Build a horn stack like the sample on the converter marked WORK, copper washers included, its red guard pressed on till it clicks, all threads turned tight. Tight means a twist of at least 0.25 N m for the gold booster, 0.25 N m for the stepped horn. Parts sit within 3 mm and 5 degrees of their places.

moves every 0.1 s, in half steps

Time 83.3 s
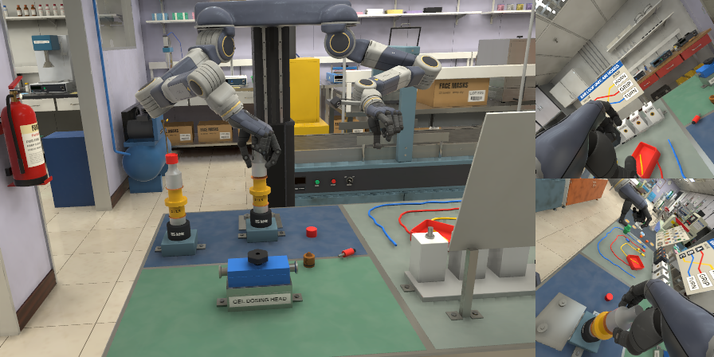C518 R491573515500600500600500490030t515526624i523570625m506570625r490543556l478542551e417539572 L575570536508585449488552585035t516487609i515419610m506456574r491460566l479461559e631530632

R499502502500600500500e481544546
R499502502500600500500
R500502500500600500500
R500502500498602499500
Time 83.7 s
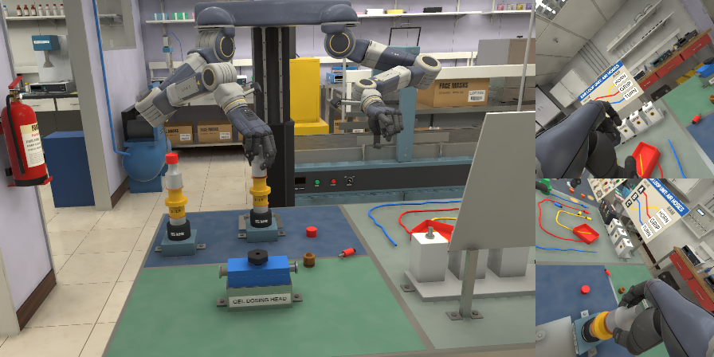C518 R491573515499600501566501425030t515525624i523570625m506570625r490543556l478542551e415546579 L575570536508585449488552585035t516487609i515419610m506456574r491460566l479461559e631530632

R498502499498604499500
R498502499500606500500
R498500499499596502500e561504461
R498502499499578502500t503525492i498487497m500489496e551490461
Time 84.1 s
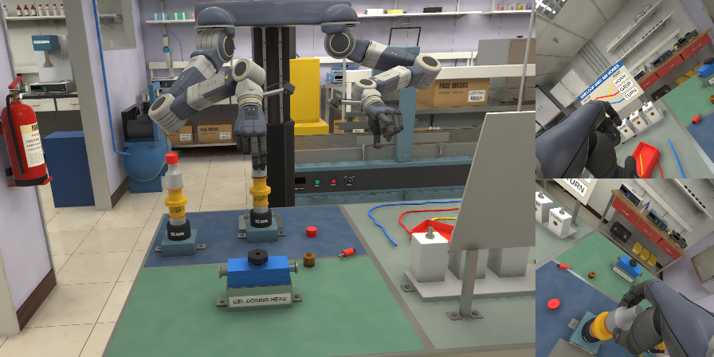C518 R492573515500600500496500400030t514525624i523570625m506570625r490543556l478542551e426550574 L575570536508585449488552585035t516487609i515419610m506456574r491460566l479461559e631530632

R496500499499554502500t501511498i499494499m500495499
R496500499499530502500t501500500i500501500m500501500
R496500499500510500500t500499500i500502500m500502500
R496500502500494500500t500498500i500504500m500503500
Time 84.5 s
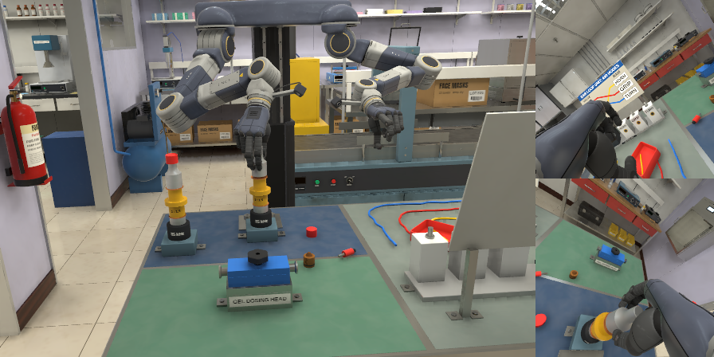C518 R492573515500600500471500404034t514522624i523571625m506571625r490543556l478542551e431549570 L575570536508585449488552585035t516487609i515419610m506456574r491460566l479461559e631530632

R496500502500474500500t501498500i500504500m500504500
R499500502500450500500t501495500r500499502l500499501
R499500502500428500500r500498506l500498505e445494528
R498500503500414500500t500497500m500501500r500499504l500499504
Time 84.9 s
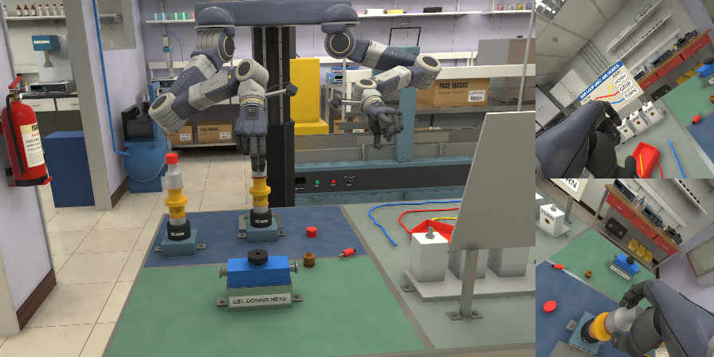C518 R492574515500600501498501400041t515519624i523575625m506575625r490543557l478541551e423549575 L575570536507585449488552585035t516487609i515419610m506456574r490460566l479461559e631530632

R496498502498408499500r500497504l500500504
R499498502500406497500i500501500r500498504l501499504
R499498502501406498500
R499498502500406500500l501499503
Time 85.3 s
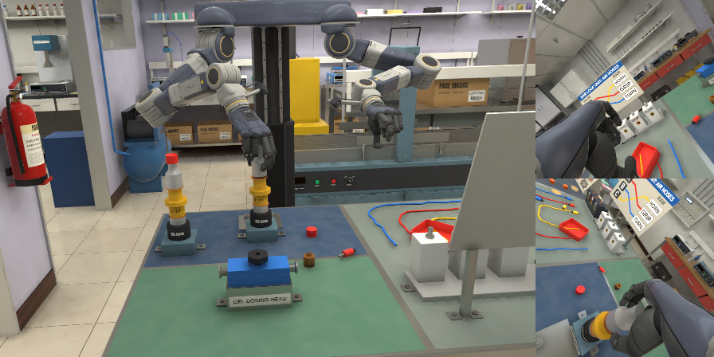C518 R491574515499600501570501428044t515517624i523576625m506575625r490540564l479539558e414545579 L575570536508585449488552585035t516487609i515419610m506456574r491460566l479461559e631530632

R499496502500406497500r500500502
R499496502500406497500t500501500
R500498500501406498500r500501501e530464452
R502498501500406500500
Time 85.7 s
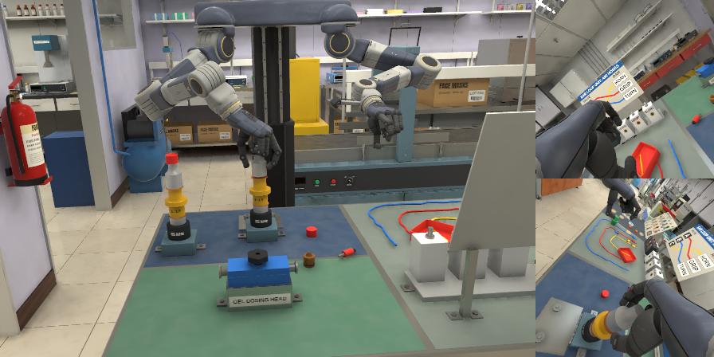C518 R491574515500600501600500492043t515518624i523576625m506575625r490540566l479539560e417539571 L575570536508585449488552585035t516487609i515419610m506456574r491460566l479461559e631530632

R500498503498406499500
R500498503500406500500
R500498503500406500500e576448442
R500498503500406500500t500501500m500499500
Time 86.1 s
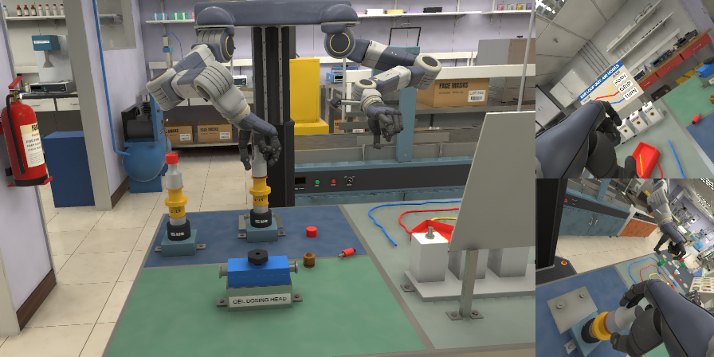C518 R491573515500600500580500560043t515518624i523576625m506575625r490540566l479539560e431529559 L575570536508585449488552585035t516487609i515419610m506456574r490460566l479461559e631530632

R499498502500416500500t500505500i500496500m500496500
R499498502499428502500
R498498503499450502500t500504500i500496500m500496500
R498498503500472500500t500504500i500496500m500496500
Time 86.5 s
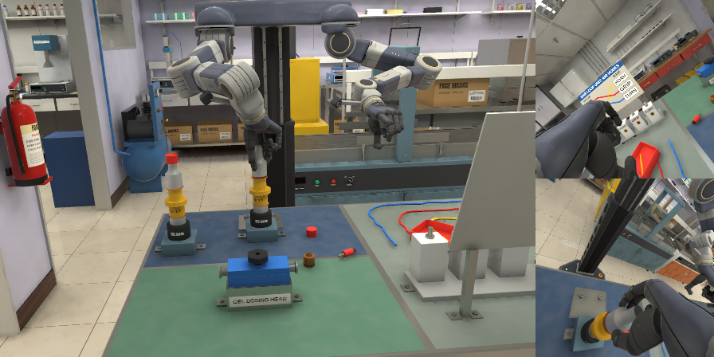C518 R492573515500600500541500591035t515522624i523573625m506572625r490540566l479539560e446522553 L575570536508585449488552585035t516487609i515419610m506456574r491460566l479461559e631530632

R498500503500492500500t500499500
R498500503499506502500t500501499i500499500m501500500
R498500503499528502500t500515496i500496499m500495498r500500499l500500499
R499500502500552500500t502528492i499490498m500489496r500500497l500500497e453518514
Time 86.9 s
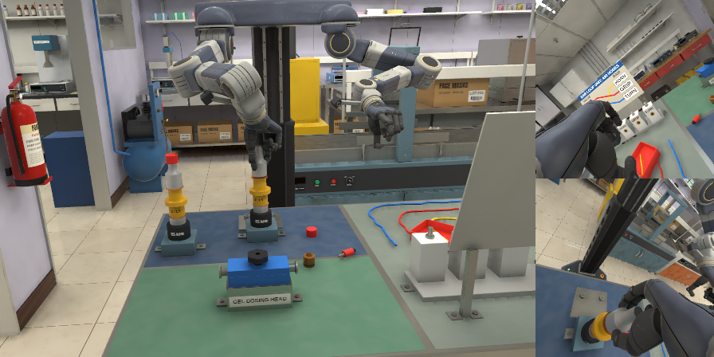C518 R492573515499600500543500590032t515523624i524570625m506570625r490540565l479539559e445523553 L575570536508585449488552585035t516487609i515419610m506456574r491460566l479461559e631530632

R498500503498572499500t504533488i498486496m499484494l501500497
R498500503498586499500t504531489r500500497
R498500503500592500500t503529490i498486496r500500497l501501497e421542545
R499500502500594500500t504530489i499485496
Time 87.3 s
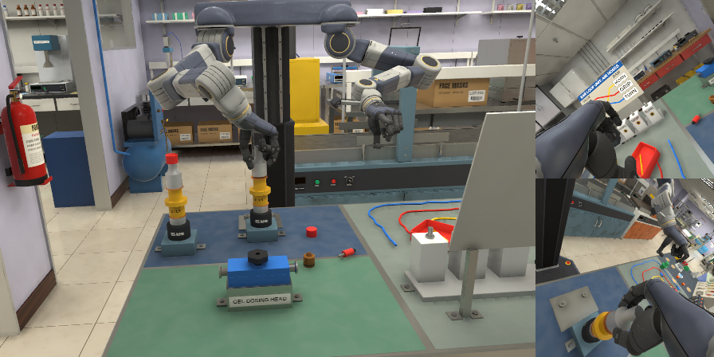C518 R491573515499600500587501549029t515525624i523570625m506570625r490540562l479539556e428531561 L575570536508585449488552585035t516487609i515419610m506456574r491460566l479461559e631530632

R499500502498594499500t503527491i499487497m500485495r500500497l500500498
R499500502498594499500r500500497l500500498e444536555
R499500502500594500500t502522494i498490498m500488496l500500498
R499500502501594498500t502519495i498491498m499489497r500501498l500501498
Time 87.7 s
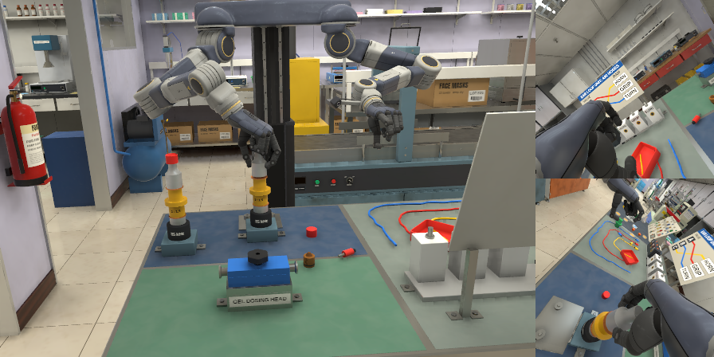C518 R491573515499600500598501479030t515525624i524570625m507570625r491540558l479540553e415539573 L575570536508585449488552585035t516487609i515419610m506456574r491460566l479461559e631530632

R499500502500594500500t502520495
R499500502500594500500l500501499
R497500500500594500500t502519495i499491498r499501499l500501499
R497500500500594500500e525514491
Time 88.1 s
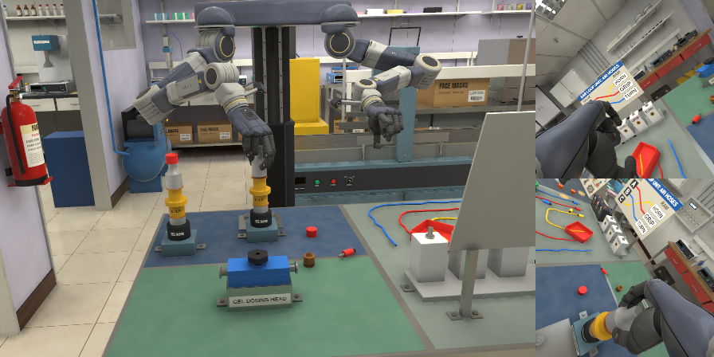C518 R492573515500600500560500420030t515525624i523570625m506570625r490541557l478541551e414544578 L575570536508585449488552585035t516487609i515419610m506456574r491460566l479461559e631530632

R498500499500594500500t502518495r499501499
R498500499500594500500m500490497r500502499
R497500500499586502500e560506463
R497500500499574502500t501517496i499493498m500491497
